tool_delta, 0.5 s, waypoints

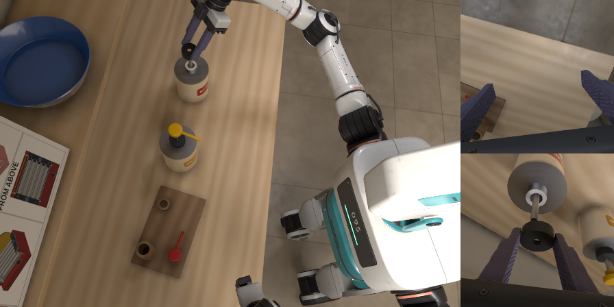R -75 960 709, -43 86 -26, 50 -1 -87, 49. L 89 930 -40, 0 100 0, 28 0 -96, 128. Base. Camera 1217, 4 93 36, 100 -5 0

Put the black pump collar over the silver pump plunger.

R510492507500500497490 L500501500
